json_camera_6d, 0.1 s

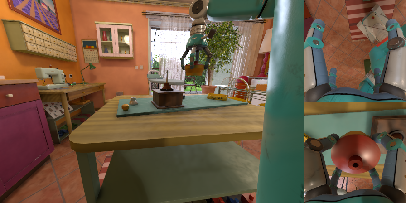R 193 -158 465, 1 97 24, -84 -12 53, 78, tips 0 -46 123, 47 0 123, 0 45 123, -45 0 123. L -294 -293 12, 0 97 24, 71 -17 68, 126, tips 0 73 123, 73 0 123, 0 -73 123, -73 0 123. Base. Head -45 14. Camera 925, 0 -97 -24
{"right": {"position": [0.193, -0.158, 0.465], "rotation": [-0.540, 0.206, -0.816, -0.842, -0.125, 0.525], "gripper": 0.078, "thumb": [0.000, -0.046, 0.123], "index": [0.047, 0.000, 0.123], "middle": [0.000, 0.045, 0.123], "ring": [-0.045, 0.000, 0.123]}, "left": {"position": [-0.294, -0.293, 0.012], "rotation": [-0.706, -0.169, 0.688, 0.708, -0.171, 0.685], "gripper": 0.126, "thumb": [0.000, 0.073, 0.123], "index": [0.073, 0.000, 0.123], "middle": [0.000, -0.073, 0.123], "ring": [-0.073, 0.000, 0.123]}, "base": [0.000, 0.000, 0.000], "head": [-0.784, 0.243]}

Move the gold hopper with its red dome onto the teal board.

{"right": {"position": [0.204, -0.111, 0.478], "rotation": [-0.544, 0.207, -0.813, -0.839, -0.124, 0.530], "gripper": 0.063, "thumb": [0.000, -0.030, 0.120], "index": [0.021, 0.000, 0.118], "middle": [0.000, 0.020, 0.118], "ring": [-0.019, 0.000, 0.117]}, "left": {"position": [-0.294, -0.293, 0.012], "rotation": [-0.706, -0.170, 0.688, 0.708, -0.171, 0.685], "gripper": 0.126, "thumb": [0.000, 0.073, 0.123], "index": [0.073, 0.000, 0.123], "middle": [0.000, -0.073, 0.123], "ring": [-0.073, 0.000, 0.123]}, "base": [0.000, 0.000, 0.000], "head": [-0.783, 0.243]}
